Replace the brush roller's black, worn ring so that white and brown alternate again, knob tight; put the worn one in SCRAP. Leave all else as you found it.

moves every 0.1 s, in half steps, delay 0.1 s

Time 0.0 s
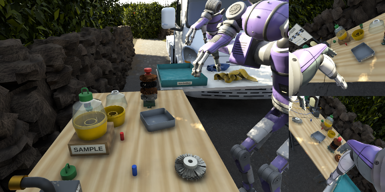C523 R578532523500600500407500464096t515488623i521606624m504606625r487607622e625541573 L559548418500600500593500536096t515512623i521394624m504394625r487393622e621516364

hold
B503499495
B512498482
B523495464
B533492447
B539490437
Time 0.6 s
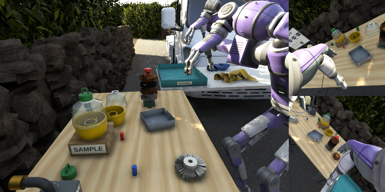C523 R576532531500600500404500473096t515488623i521606624m504606625r487607622e627541577 L547548428500600500596500527096t515512623i521394624m504394625r487393622e604516368

B542490432
B541490435
B536491444
B528493455
B516496473
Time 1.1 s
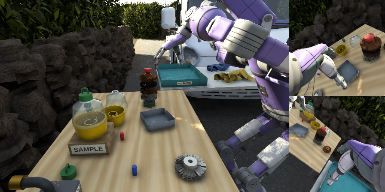C523 R573532551500600500400500494096t515488623i521606624m504606625r487607622e633541585 L523548457500600500600500506096t515512623i521394624m504394625r487393622e566516386

hold
hold
hold
hold
hold
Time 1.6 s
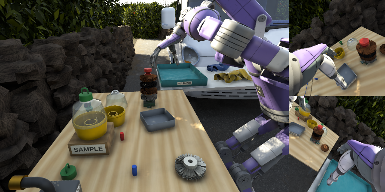C523 R574532552500600500400500496096t515488623i521606624m504606625r487607622e634541585 L522548459500600500600500504096t515512623i521394624m504394625r487393622e564516388

hold
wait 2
Li501500500r500505501
Lm501500500r500528499
Li502500500m502500500r501560477
Lr502558452
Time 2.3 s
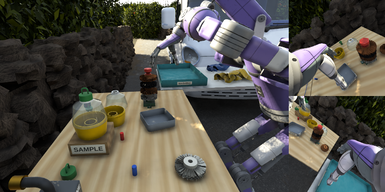C523 R574532552500600500400500496096t515488623i521606624m504606625r487607622e634541585 L522548459500600500600500504096t515512623i522394624m505394625r487414622e564516388

Lr505532448
Lr502506472
Lr500501492
Lr500500496
hold
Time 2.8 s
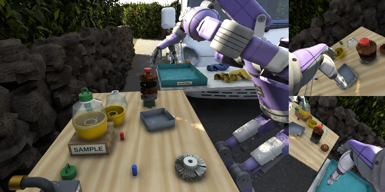C523 R574532552500600500400500496096t515488623i521606624m504606625r487607622e634541585 L522548459500600500600500504096t515512623i523394624m506394625r490461569e564516388

Ri501500500r500495501
Rm501500500r500472499
Ri502500500m502500500r501440477
Rr502443452
Rr506469452
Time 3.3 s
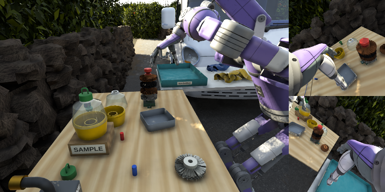C523 R574532552500600500400500496096t515488623i523605624m505606625r485557610e634541585 L522548459500600500600500504096t515512623i523394624m506394625r490460566e564516388

Rr502493469
hold
Rr500500495
R494502495t500504501i500493501m500496500 L504502498t500496501i501507501m500504500
R477508482500504500500t500510501i500487501m500490500 L514508495t500490501i501513501m500510500
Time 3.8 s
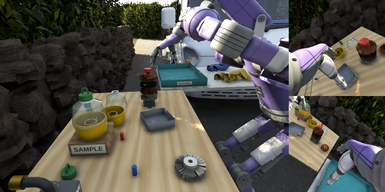C523 R574532552500600500400500496096t515488623i523605624m506606625r490540567e634541585 L522548459500600500600500504096t515512623i523395624m506394625r490460566e564516387

R457514466500506500500t500511501i501486501m500488500 L527514492t500489501i500514501m500512500
R434522448500510500500t500513500i501489500m500488500 L541522488t500487500i500512500m500512500
R419526437500512500500t500512500i500496500m500488500 L547524486t500489500i500504500m500512500
R414526432500514500500t500505500i500496500m501495500e411476486 L539520489t500495500i500504500m500505500e505506486
R412526430500514500500t500505500i500496500m501495500 L527514492i500500499m501500500e505500488
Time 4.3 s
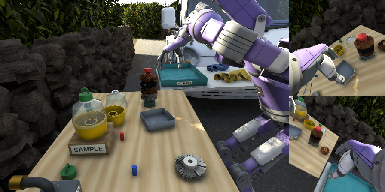C523 R559537541501600500400501504067t515506624i524588626m506588625r490540566e616537584 L531552456500600500600500504067t515494624i524412626m506412625r490460566e565518383

R413526434500514502500t500506500i500497500m500498500 L512506495t500494500i500504500m500501500
R414530432500512502500t500501500i500500499m500499500 Lt500499500i500501500m500501500
R412528432500512502500t500505500i500497500m500497500 Lt500496500i500503500m500503500
R414526432500512502500t500499500i500499500m500499500 Lt500501500i500499500
R414528432500514502500 Li500499500
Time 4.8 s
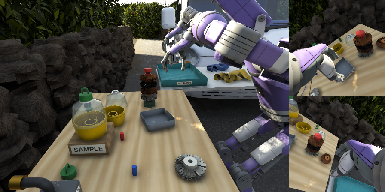C523 R536544523501600500401501515058t515511624i524584625m506584625r490540566e593531575 L534554456500600500600500504061t515491624i524416625m506414625r490460566e565518382

R414528432500514502500i500501500 Li500499500
R412528432500514500500
R412528432500514500500
R413526434500512502500e436484430
R423524441500512502500e447486435
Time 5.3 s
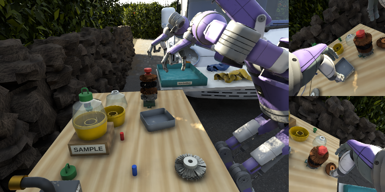C523 R513551506501600500404501527060t515509624i524584625m506585625r490540566e573527559 L533554456500600500600500504062t515492624i524415625m506414625r490460566e565518382

R440518455500510502500
R461512468500506502500
R481506486
R494500497
hold
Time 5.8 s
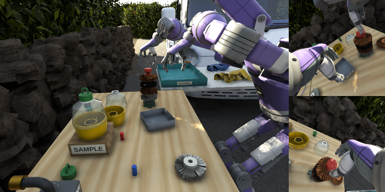C523 R502555497500600500406500533060t515509624i524584625m506585625r490540566e566525550 L533554456500600500600500504062t515492624i524415625m506414625r490460566e565518382

hold
R500516500t500502500i500499500m500499500
R500534500t500509500i500496500m500496500r500500499
R498542502t500505500i500495500m500495500r499500500
R498536502t500508500i500491500m500491500
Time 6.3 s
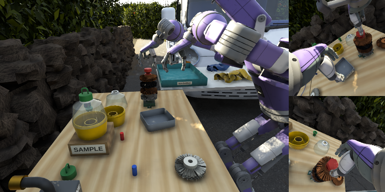C523 R502559497500600500406500533052t515514624i524582625m506582625r490540566e566527551 L533554456500600500600500504062t515492624i524415625m506414625r490460566e565518382

R500524500t500510500i500488500m500488500
Rt500499500i500488500m500488500
Rt500505499i500498499m500498499r501500500
Rt502522495i499493498m500493497r501500498
Rt503539488i498486496m499487494r500500497
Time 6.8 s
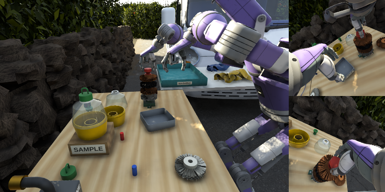C523 R501563497500600500406500533041t515516624i524572625m506572625r490540566e566529551 L533554456500600500600500504062t515492624i524415625m506414625r490460566e565518382

R500500502500496500500t504543484i498482495m499483493r500500497
R498500502500478500500t504544483i497478494m499479492r500500497
R498500502500454500500r500500497e517518530
R498500502500424500500r500500497
R498500502500404500500r500500497
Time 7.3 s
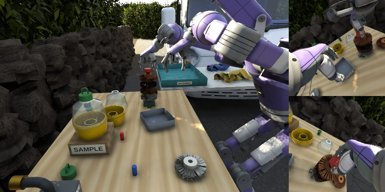C523 R502563497500600500401500511037t515519624i524571625m505571625r490540561e570531556 L534554456500600500600500504062t515492624i524415625m506414625r490460566e565518382

R498500502500394500500e523528534
R498500504498392500500r500501497
R498500504498392500500
R498500504498394502500
R498500504500392502500i497477493r500501499e469494465
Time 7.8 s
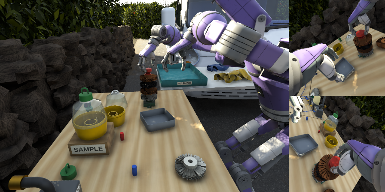C523 R502563497501600500432501427037t516520624i524572625m505571625r490541557e571536559 L534554456500600500600500504062t515492624i524415625m506414625r490460566e565518382

R498500502500396502500
R498500502500434500500
R498500502498472500500 L500500502
Rt501542483r500501500
hold
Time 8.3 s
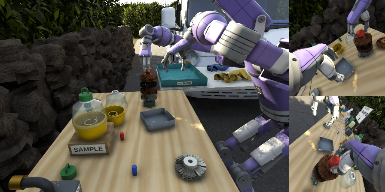C523 R502563497500600499484499401037t517520624i524572625m505572625r490542556e566535552 L534554456500600500600500504062t515492624i524415625m506414625r490460566e565518382

Rt500533489i498483495m500484494
R496500498t500512498i499494499m500494499
R493500493502504500500t501500500i500501500m500501500r500499500
R479500486502516500500t501499500
R466498479500530502500t500500499i500502500m500502500
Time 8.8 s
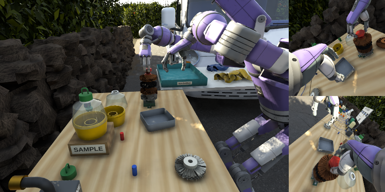C523 R501563496500600500482501402041t518516625i524573626m505572625r490543556e565535551 L534554456500600500600500504062t515492624i524415625m506414625r490460566e565518382

R464498471498536502500t499501499i500503500m500503500
R471498463498532502500t499501499i500506500m500506500r500500501
R486498457500520500500t501501500i500510500m501510500r500499505
R500498454500508500500t504505501i500507500m501507500r500499505
R514496459500508500500t509506501r500499506
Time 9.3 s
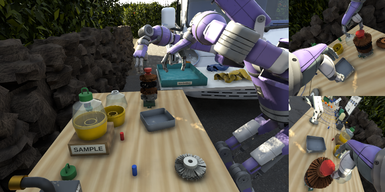C523 R494563490500600501459501409061t506505623i524581626m506581625r490541559e563532547 L533554456500600500600500504062t515492624i524415625m506414625r490460566e565518382

R525496468498514500500t514508502r500499505
R534498483498520500500t519506502r500499504
R536500501500524500500t520498502
R528502523500526500500t518490502r500500501
R517504536500524500500t510486501
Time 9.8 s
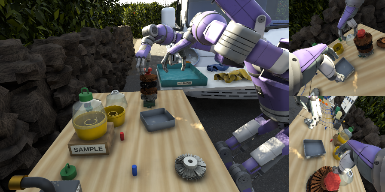C523 R500562485500600500448500415044t520523624i524583626m506582625r490540565e567531553 L534554455500600500600500504062t515492624i524415625m506414625r490460566e565518382

R503502538498524500500t502486501
R491500537498522500500t500488500
R479498532500522500500t493493500e505506508
R469498527500522500500t490497500e496504498
R465500515500522500500t489502500
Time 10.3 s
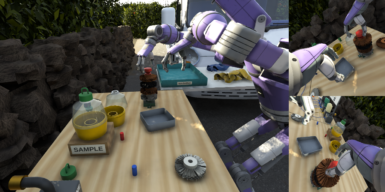C523 R499562494500600500431500428064t528503624i524583626m506582625r490540566e570531557 L534553456500600500600500504062t515492624i524415625m506414625r490460566e565517382

R462498503500522500500t489507500
R465498487500522500500t491511500
R472500475500522502500t496514500
R485498469500522502500t502514500
R499498466500522500500t507513501
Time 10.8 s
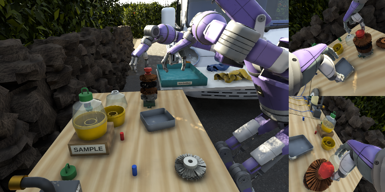C523 R490562494500600500418500443062t505505623i524583626m506582625r490540566e567529553 L533554456500600500600500504062t515492624i524415625m506414625r490460566e565518382

R513498467500522500500t512510501
R525500472500522500500t515503501
R533500489500524500500t515494502
R536502507500524500500t512487502
R528504523500524500500t506483502
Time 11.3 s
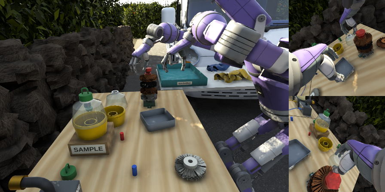C523 R494561489500600500409500459041t520526623i524583626m506582625r490540566e568525553 L533554455500600500600500504062t515492624i524415625m506414625r490460566e565518382

R521504532500522500500t499482502
R511504539500522500500t494486501
R499500540500522500500t494491500e509504513
R485500537500522500500t493496500
R475502530500522500500t492501500
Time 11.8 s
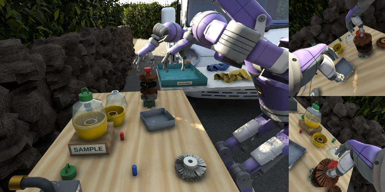C523 R497561497500600500402500478065t524503624i524583626m506582625r490540566e572525557 L534554456500600500600500504062t515492624i524415625m506414625r490460566e565518382

R468500521502522500500t491506500
R465500509502522500500t491512500
R466500493500522500500t496514500
R474500480500522500500t502514500
R487498471500522502500t508513501
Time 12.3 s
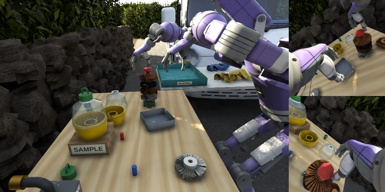C523 R490562501500600500400500498062t504506623i524583626m506582625r490540566e568523552 L534554456500600500600500504062t515492624i524415625m506414625r490460566e565518382

R499498466500522502500t512509501
R515500467500524500500t514501502
R526502474500524500500t514493502
R535502489500524500500t511486502
R538504503500522500500t506481502e505496507
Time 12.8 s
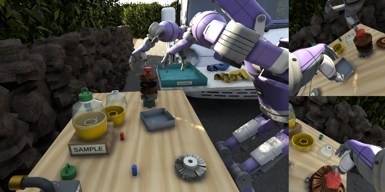C523 R491561495499600500402499518040t519528623i524583626m506582625r490540566e566520547 L533554456500600500600500504062t515492624i524415625m506414625r490460566e565518382

R534504519500522498500t499479502e509502515
R528504527500520498500t495483501
R516502521502514498500t490489500
R507500513502506500500t489496500
R502500502t491501500
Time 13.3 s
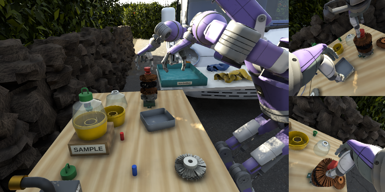C523 R498561498500600500406500533066t522501624i524583626m506582625r490540566e568520550 L534554456500600500600500504062t515492624i524415625m506414625r490460566e565518382

Rt492505500
Rt495507500
Rt496509500
Rt497510500
Rt498511500
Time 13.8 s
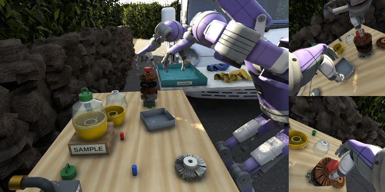C523 R498561498500600500406500533065t514502624i524583626m506582625r490540566e568520550 L534554456500600500600500504062t515492624i524415625m506414625r490460566e565518382

Rt499512499
Rt499513499
Rt500514499
R495500512t500515500
R494498524t500516500
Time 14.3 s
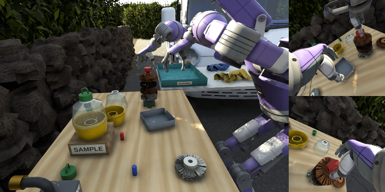C523 R499561499500600500406500533063t514505624i524583626m506582625r490540566e568520550 L534554456500600500600500504062t515492624i524415625m506414625r490460566e565518382

R487498533t500517500
R477500532t501519499
R468500519t505519499
R464498503t508516499
R467498487t509509500
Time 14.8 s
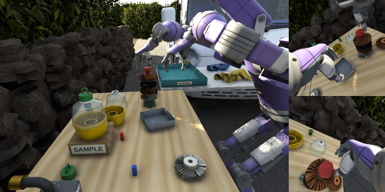C523 R493561505500600500406500533047t509521623i524583626m506582625r490540566e569521552 L534554456500600500600500504062t515492624i524415625m506414625r490460566e565518382

R472500475t509502501
R483500468t509496502
R495500465t508491502
R507502464t506488502
R519502470t503485501
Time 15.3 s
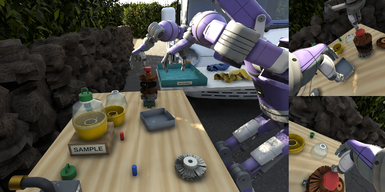C523 R489561498500600500406500533042t520526623i524583626m506582625r490540566e565519545 L533554456500600500600500504062t515492624i524415625m506414625r490460566e565518382

R530502479t500482501e502504504
R535502493t496481501
R533502509t493483500
R530502521t491489500
R529502517t490496499
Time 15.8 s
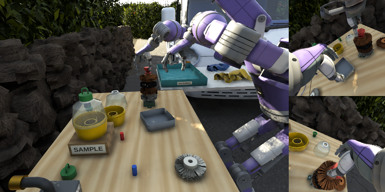C523 R497561497500600500406499533065t520502624i524583626m506582625r490540566e567520549 L534554456500600500600500504062t515492624i524415625m506414625r490460566e565518382

R534502503t492502500
R529500492t496505500
Rt500507500
R502500498t502507500
Rt502501500
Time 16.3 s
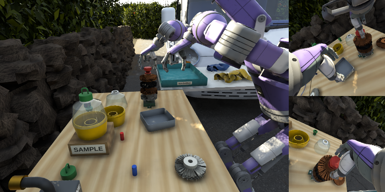C523 R502561497500600500406500533059t514509624i524583626m506582625r490540566e569519551 L534554456500600500600500504062t515492624i524415625m506414625r490460566e565518382

Rt501505500i500494500m500494500
Rt501510500i500488500m500488500
Rt500513500i500488500m500488500
Rt500511500i499487500m500488500
Rt500499500i499498500m500499500
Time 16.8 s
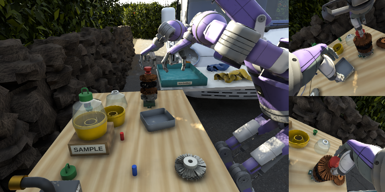C523 R502561497500600500406500533039t515517624i524572626m506572626r490540566e569519551 L534554456500600500600500504062t515492624i524415625m506414625r490460566e565518382

Rt501516497i498491498m500492497r500500499
Rt503533490i498484494m500485493r500500497
Rt504543484i498478492m499480491
Rt504541485i498479493r500500497
Rt505543484i497477493m499478492r500500497
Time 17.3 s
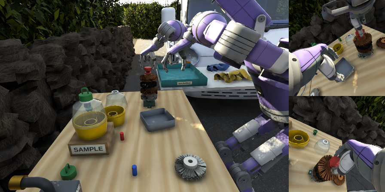C523 R502561497500600500406500533036t515519624i525571625m505571625r490540563e569519551 L534554456500600500600500504062t515492624i524415625m506414625r490460566e565518382

hold
Rr500500497
hold
Rm500479491r500501497
R502500500500476500500
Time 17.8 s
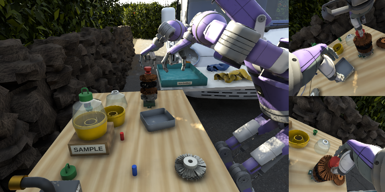C523 R502561497500600500406500533036t515519624i524571625m505571625r490541558e569519551 L534554456500600500600500504062t515492624i524415625m506414625r490460566e565518382

R502500500500438500500
R502500500500412500500r500501499e528534551
R502498500500404500500
R500498500500402500500
R500498500498400500500t504542483r500501499e505532516
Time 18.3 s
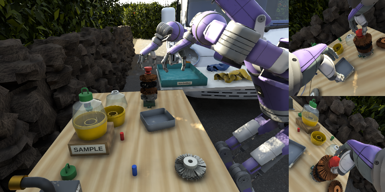C523 R502561497500600501407500464036t515519624i524571625m505571625r490542556e575525560 L533554456500600500600500504062t515492624i524415625m506414625r490460566e565518382

R502496502498400500500
R500498502500402500500
R500498500500402500500e465526467
R500498500500404498500
R500500500500426500500
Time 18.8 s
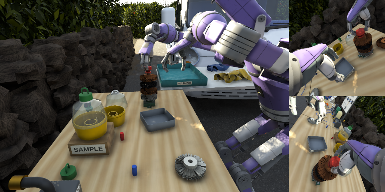C523 R502560497500600500468500405036t515520624i524571625m505571625r490543556e568532555 L534554456500600500600500504062t515492624i524415625m506414625r490460566e565518382

R500500500500462500500
hold
hold
R500496500 L498500502t500499500i500501500
R500482500500502500500 L487500515500502500500t500497500i500502500m500501500
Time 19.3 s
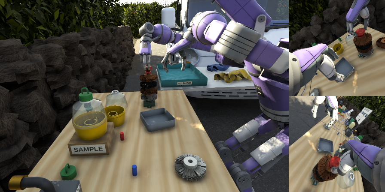C523 R502560497500600500484500401036t515519624i524571625m505571625r490543556e566532552 L533554456500600500600500504062t515492624i524415625m506414625r490460566e565518382

R500464504500504500500 L475500534500504500500t500490499i500505500m500505499r500499499
R492454519500512500500 L457502556500508500500t500498500i500502500m500501500r500499500
R485456539500518500500 L445502574500510500500m500501500r500500501
R474474564500524500500 L437502581500510500500i500499500
R466494585500528500500 L434502585500512502500e483500583
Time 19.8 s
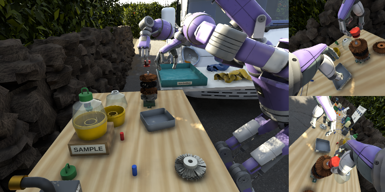C523 R499550504500600500472500404036t515519624i524571625m505571625r490543556e567527552 L522554471501600500600499497056t515488624i524418625m506417625r490460566e560519397

R464510593500528500500 L435502583500512502500
R464510593502528500500 L434500585502510502500
R464510591502528500500 L436504585502510502500
R466508585502526502500 L439510579502512502500
R474508570500522502500 L453532560502510502500
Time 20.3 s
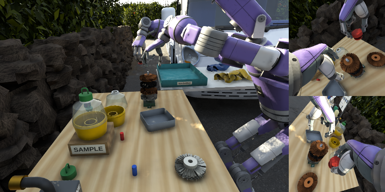C523 R490553528500600500449500414036t515519624i524571625m505571625r490543556e569527554 L506555492501600500599499488056t515489624i524418625m506417625r490460566e559521420

R482504547500514500500 L471554538502508502500
R490502523500508500500 L486562517e493528509
R495500506502502500500 L493560505t500497500i500503500m500503500
L500546500t500491500i500509500m500508500
L502532500t500488500i500512500m500512500
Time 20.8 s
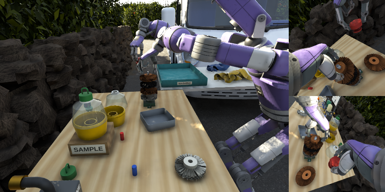C523 R488554535500600500444500417036t515519624i524571625m505571625r490543556e568527553 L502569497500600500599500484050t515486624i524421625m506420625r490460566e557528424

L500516498500500500500t500489500i500512500m500512500
L500510500t500499500i499500500m500501500
L500510500t501485497i499506499m500505498r500500498
Lt503469490i498514496m499512495r500500497
Lt504459484i498521494m499518493r500500497
